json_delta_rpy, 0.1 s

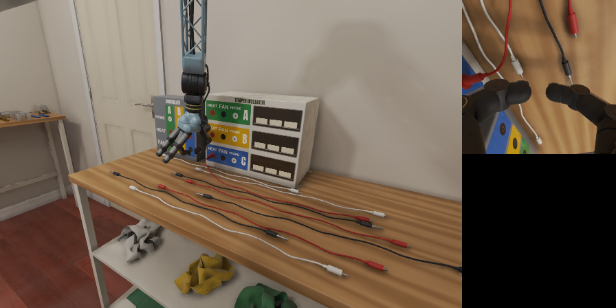R 699 256 914, 4 12 -99, -94 35 0, 16, tips 0 -21 158, 30 125 157, 0 18 160, -30 125 157. Camera 39 -326 1222, 81 49 -33, 53 -85 3

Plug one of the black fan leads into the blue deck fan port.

{"arm": {"position": {"x": -9.2, "y": 5.3, "z": -5.8}, "rotation": {"roll": -0.8, "pitch": 0.3, "yaw": 6.5}, "grip": 0.11}}
